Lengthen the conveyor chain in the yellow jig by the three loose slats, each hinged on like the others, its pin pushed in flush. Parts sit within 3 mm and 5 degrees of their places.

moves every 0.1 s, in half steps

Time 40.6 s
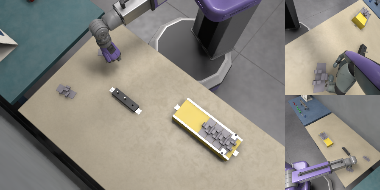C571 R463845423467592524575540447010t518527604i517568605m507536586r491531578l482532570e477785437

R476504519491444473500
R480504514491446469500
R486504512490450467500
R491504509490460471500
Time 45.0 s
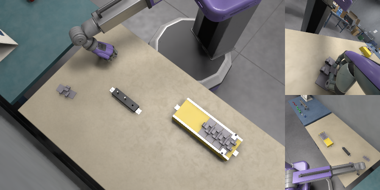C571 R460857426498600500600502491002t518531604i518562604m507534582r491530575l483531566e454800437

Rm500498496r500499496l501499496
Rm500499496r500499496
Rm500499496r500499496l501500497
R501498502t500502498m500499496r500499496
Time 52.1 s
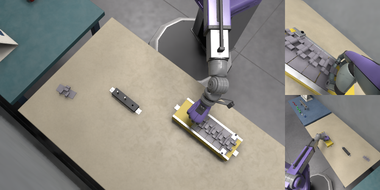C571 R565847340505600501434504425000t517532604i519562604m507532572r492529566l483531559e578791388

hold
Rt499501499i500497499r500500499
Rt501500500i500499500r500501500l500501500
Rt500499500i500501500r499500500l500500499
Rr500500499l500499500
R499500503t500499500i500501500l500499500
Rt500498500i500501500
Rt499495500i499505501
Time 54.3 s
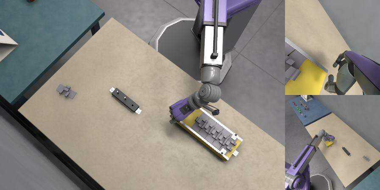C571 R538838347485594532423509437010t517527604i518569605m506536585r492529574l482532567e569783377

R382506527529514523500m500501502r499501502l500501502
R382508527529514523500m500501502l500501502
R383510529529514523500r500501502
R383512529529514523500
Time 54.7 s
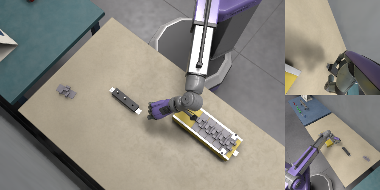C571 R514839353476582551416509447010t517527604i518569605m506536587r491530577l482533569e554788370

R385514528530514525500r500501501l500500501
R384514531533514526500
R385516533537516529500l500500501
R396520534539518530500
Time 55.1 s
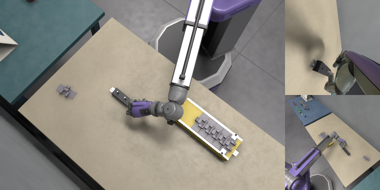C571 R492842360471564571409505458010t517527604i518569605m506536587r491531578l482532570e539798363

R425518528536516527500
R455514522527512522500l501500501
R482508513516508514500
R493504508511504508500
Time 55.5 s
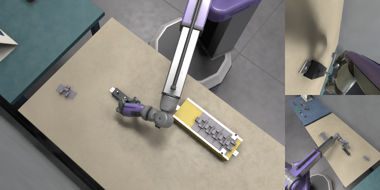C571 R483844364470547583406499466010t517527604i518569605m506536587r491531578l482532570e532810357

hold
hold
hold
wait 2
R496506515t500503500i500496500
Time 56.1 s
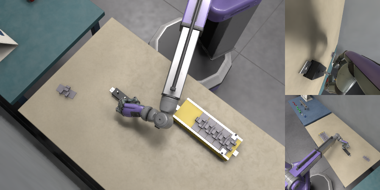C571 R483844364470545584406499466010t517527604i518568605m506536587r491531578l482532570e532811356

R494510528t500502499i500498499m500500499r500500499
R491512531t500504498i500496498m500498496r500499496l501499497
R493510526502500499500t500502500i500498500m500499500r500500499l500500501
R495508518t500499500i500499500m500500501l500500501
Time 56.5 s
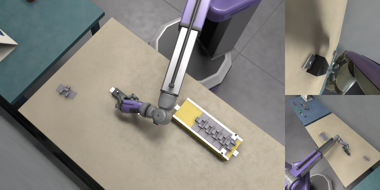C571 R482847369470545584406500466004t517531604i518564605m506535585r491531577l482532569e530813361

R497502513t501502499i501496499m500500498r500500498l501500499
Rt500501500i499500500m500501501r500500501l500501501
R499498503i500498500m500500501r500500499l500500501
Ri500502501m500501502r500500501l500501502
hold
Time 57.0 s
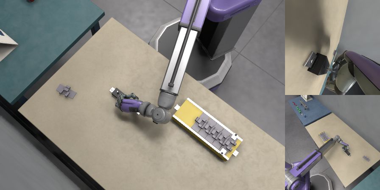C571 R481847370470545584406500466003t517532604i518564605m506536586r492531578l482532570e530814362

hold
Rt500503500i500496499
Rt500505500i500495499
Ri500495499
Ri501495499
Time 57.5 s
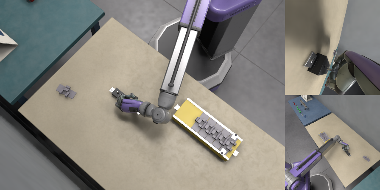C571 R482847370470545584406500466000t517535604i519560604m506536586r492531578l482532570e530814362

Ri501496499
Rt500502500i501496499
Ri499500500
Rt501500499i500499499m500499499r500500498l501500499
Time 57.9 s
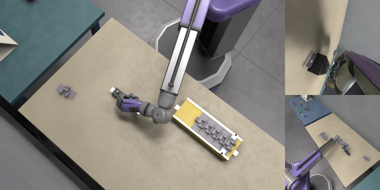C571 R482847370470545584406500466000t517537604i519557604m506536586r492531578l482532570e530814362

Rm500499497r500499497l501499498
Rt500500499i500497499m500499496r500499496l501499497
Rt500501500m500499497
Rm500499498r500500497
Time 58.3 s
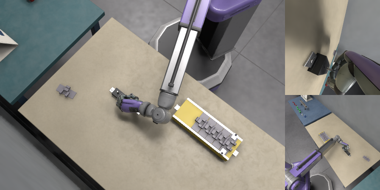C571 R482847370470545584406500466000t518537603i519556603m507535583r492530575l482531567e530814362

Ri500499499l501500499
hold
R501490502m500500499
R501482502
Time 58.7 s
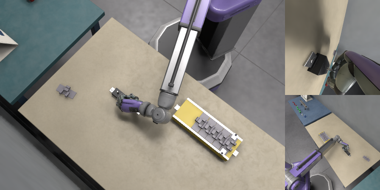C571 R482847370470545584406500466000t518537604i519556603m507535582r492530574l482531566e530813362

R504468503497502499500
R508458503491504500500
R529456499478512504500
R553462494462520508500
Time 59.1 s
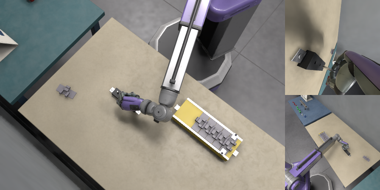C571 R484840370472550582405497470000t518537604i519556603m507535581r492530574l482531566e532806363

R578472490451524509500
R593478489446526509500
R604486489448526508500
R610490488451526509500
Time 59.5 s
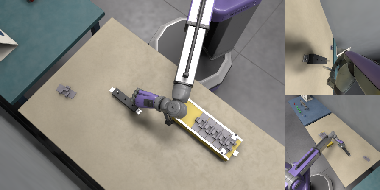C571 R502836366480575564402483490000t518537604i519556603m507535581r492530574l482531566e545796365

R614494486453524508500
R614496486454522507500
R615500488456522506500
R615500488456522506500
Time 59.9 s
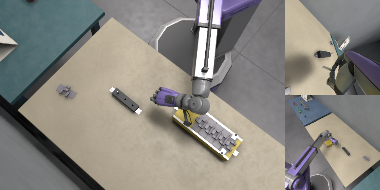C571 R524836362483590540403477511000t518537604i519556603m507535581r492530574l482531566e563792368

R616502487456522506500
R614504486455522504500
R615506485453524505500
R614508486450526507500
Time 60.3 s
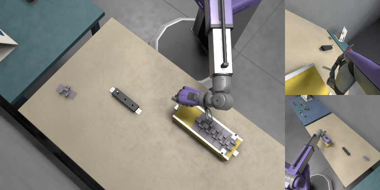C571 R547838358482598513408479533000t518537604i519556603m507535581r492530574l482531566e582790371

R608512489448526508500
R598514491446526509500
R580516494447526506500
R559518497450524507500
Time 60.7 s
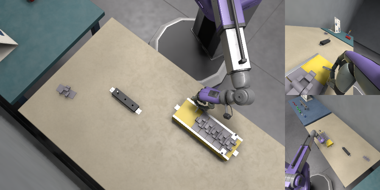C571 R567840355475595481417489555000t518537604i519556603m507535581r492530574l482531566e600792377

R536516500460518504500
R519512502470514504500
R505506502483508502500
R501504502489504501500
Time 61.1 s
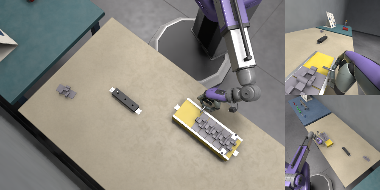C571 R572843354469588464424499565000t518537604i519556603m507535581r492530574l482531566e605795381

R499502503496502500500
hold
hold
hold
hold
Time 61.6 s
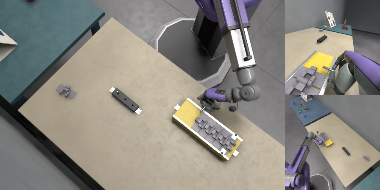C571 R572843354468587463424501565000t518537604i519556603m507535581r492530574l482531566e606795381

R513504489
R529508477502500499500
R538514468
R538516468
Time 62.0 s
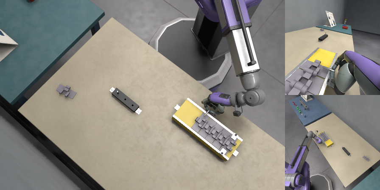C571 R577845349468588463424500565000t518537604i519556603m507535581r492530574l482531566e609797377

R527514473
R513508482
R503502492
hold
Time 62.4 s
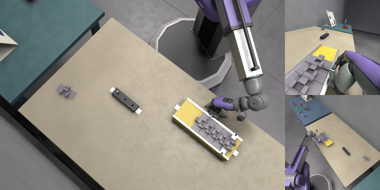C571 R580847346468588463424500565000t518537604i519556603m507535581r492530574l482531566e613799372

hold
hold
R496498497
R494498496502498499500
R493498495
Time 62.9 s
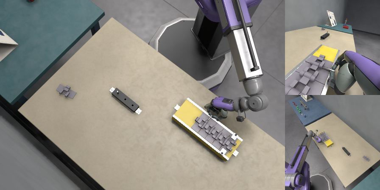C571 R579847345469588464424500565000t518537604i519556603m507535581r492530574l482531566e612799372

R493498495
hold
hold
hold
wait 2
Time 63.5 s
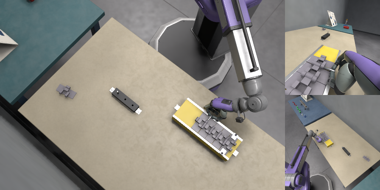C571 R579847344469588464424500565000t518537604i519556603m507535581r492530574l482531566e612799371

R496498497
R493498495498502501500
R491498491
R491498491
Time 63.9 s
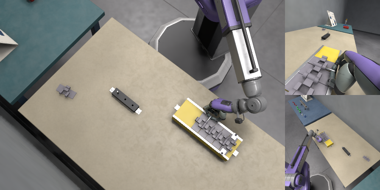C571 R578847343469588464424500565000t518537603i519556603m507535581r492530574l482531566e611799370

R491498491
R488500490
R491500491
R492500493
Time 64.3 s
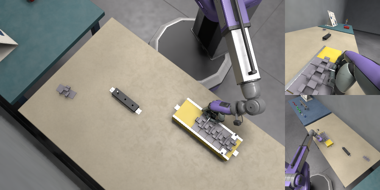C571 R576847341469588463424500565000t518537603i519556603m507535581r492530574l482531566e610799368

hold
hold
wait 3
Ri500499500
Ri500501500r500499500
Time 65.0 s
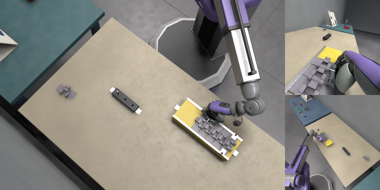C571 R576847341469588463424500565000t518537603i519556603m507535581r492530574l482531566e609799367

Rt500499500r500499500
Rr500501500
R498500501t500498500i500501500r500501500
Rt500498501
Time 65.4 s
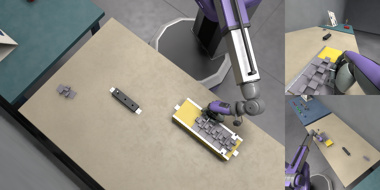C571 R576847341469588463424500565000t518537603i519558603m507535581r492531574l483531566e609799367

Rt500495501i499504501
Rt500494502i499503501
Rt500494501
hold
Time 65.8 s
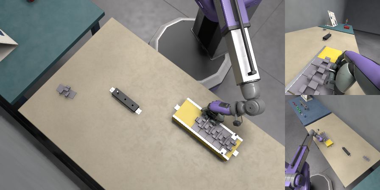C571 R576847340469588463424500565001t518532603i519560604m507535581r492531574l483531566e609799367

Ri500502501
hold
Rt499499500
Rt499500500
Ri499502501
R499500503t499501500
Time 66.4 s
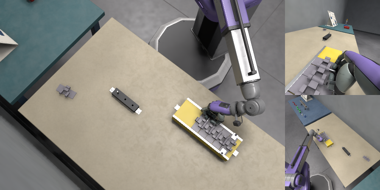C571 R576847340469588463424500565002t518530603i519561604m507535581r492531574l483531566e609799367

R504500507500504500500
R506500513500510500500
R509500513498512501500
R509498513498512501500
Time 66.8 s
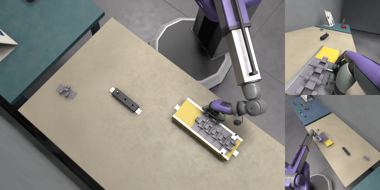C571 R577847342466587465428500570002t517531603i518561604m507535581r492531574l483531566e610799367

R508498516500512500500t500501500
R505498515500512500500
R497498517500508500500i500501500m500500502r500500501l500500502
R488498517t500501501m500501503r499500502
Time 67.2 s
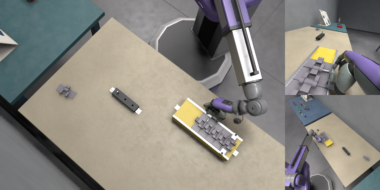C571 R578847345463587467433500574001t517532603i518562605m507535582r492531575l482531567e611799367

R483498511r499500502l500501502
R484500499m500501503r500500502l500501502
R487500491l500501502
R488498488l500501502
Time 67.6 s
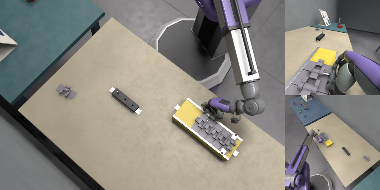C571 R575847345464587467433500574001t517533604i518563605m507536586r492531578l482532569e609799368

R487498487
R486500485
R488500488l500500501
R491500491
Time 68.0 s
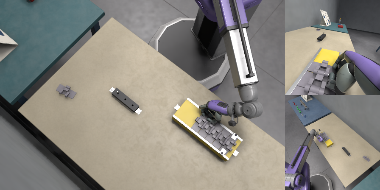C571 R573847342464587467433500574001t517533604i518563604m507536586r492531578l482532570e607799365

hold
hold
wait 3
R503484510t501494502i499504501m500500501
R501470520t501491502i499507501
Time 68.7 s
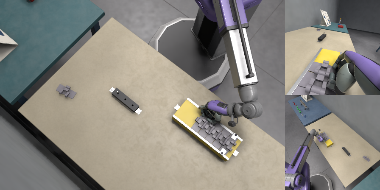C571 R573846342464587467433500574002t517532604i518564605m507536586r492531578l482532570e607799365

R472460529503498496500
R434460533508494494500t500498499i500502500
R401468534510492493500
R390478530510492493500
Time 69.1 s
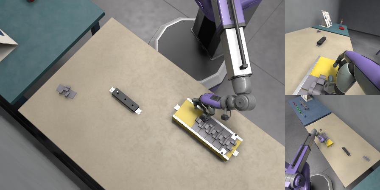C571 R562839349468590470430499572011t518526605i518569605m507536587r492531578l482532570e596791371

R387482529508494494500
R386484528509494496500
R385488528507494496500
R384492527507494496500
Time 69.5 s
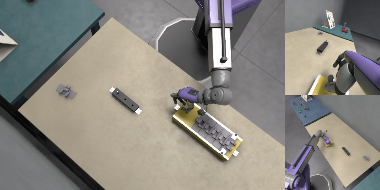C571 R540836354473593474427498568011t518526604i518568605m507536587r492531578l482532570e576788376

R385494526507496496500
R385494526507496496500
R387496525505496497500
R385498524505494497500
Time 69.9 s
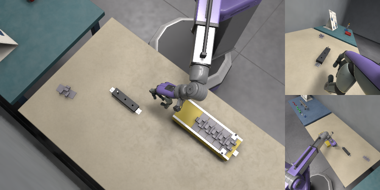C571 R517836359477595477425498566011t518526604i518568605m507536587r492531578l482532570e556786380

R383498525505496497500
R385498524505496497500
R385500524505496497500
R385502524505494497500
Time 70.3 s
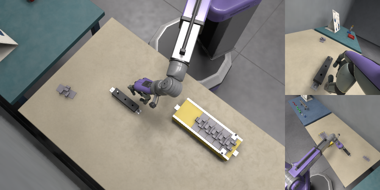C571 R494836364481596481423497563011t518526604i518568605m507536587r492531578l482532570e536786383

R385502524504496496500
R386504523504496496500
R386504523505496497500
R385506524505494497500
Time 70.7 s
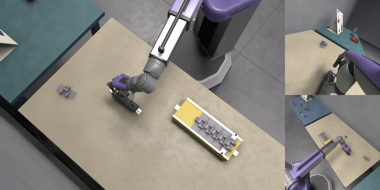C571 R472837369485598484420498560011t518526604i518568605m507536587r492531578l482532570e515786386

R386506523505494497500
R385508524507496496500
R386510523507496496500
R386512523507494496500
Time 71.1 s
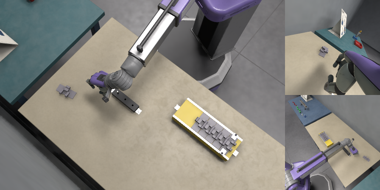C571 R449839374489599488418498558011t518526604i518568605m507536587r492531578l482532570e494787388

R386516523507494496500
R386516523507494496500
R387520520509492496500
R396520520510492493500
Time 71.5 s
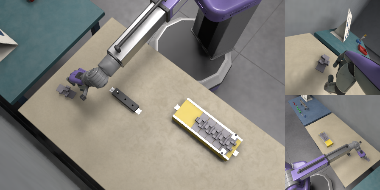C571 R427843379493600493415498553011t518526604i518568605m507536587r492531578l482532570e473790389

R419522516510492493500
R443518511507494496500
R471514505505494497500
R487508504505496497500
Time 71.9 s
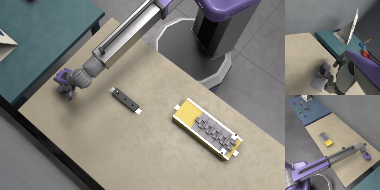C571 R414847381498600499413499549011t518526604i518568605m507536587r492531578l482532570e459793389

R496504502
hold
hold
hold
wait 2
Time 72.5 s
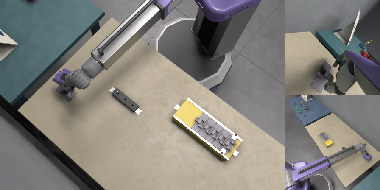C571 R413848381499600501412498548011t518526604i518568605m507536587r492531578l482532570e458794388

hold
R504496503
hold
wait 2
R502510504
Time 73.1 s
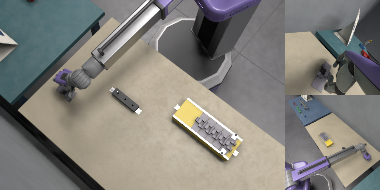C571 R414848381499600501412498548011t518526604i518568605m507536587r492531578l482532570e459794388

R503524505500498500500
R503534505
R503534505
R502526504
